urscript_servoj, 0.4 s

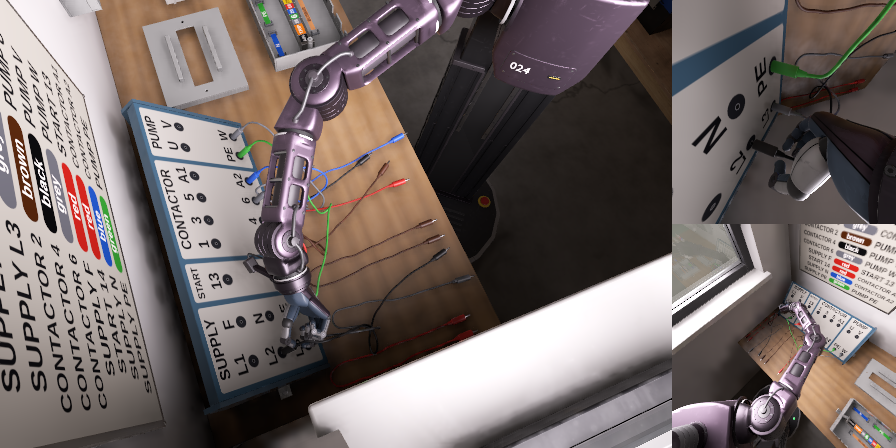R joints 68 42 -81 53 -52 33 -1, 702 -249 137, 97 14 -19, -24 69 -68, 7, tips 14 25 90, 15 53 91, 6 36 62, -9 34 55, -19 34 49. Torso joints 745. Base. Camera 750 -201 958, -33 -7 -94, -32 95 4
servoj([1.1922, 0.7396, -1.4150, 0.9260, -0.9067, 0.5830, -0.0242])
rq_move(232)
set_thumb([0.014, 0.025, 0.090])
set_index([0.015, 0.053, 0.091])
set_middle([0.006, 0.036, 0.062])
set_ring([-0.009, 0.034, 0.055])
set_little([-0.019, 0.034, 0.049])
set_torso([0.745])
set_base([0.000, 0.000, 0.0000])

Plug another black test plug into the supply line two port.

servoj([1.1917, 0.7391, -1.4145, 0.9251, -0.9063, 0.5835, -0.0253])
rq_move(252)
set_thumb([0.014, 0.029, 0.090])
set_index([0.015, 0.047, 0.092])
set_middle([0.006, 0.036, 0.063])
set_ring([-0.009, 0.033, 0.056])
set_little([-0.017, 0.033, 0.050])
set_base([0.000, 0.000, -0.0006])
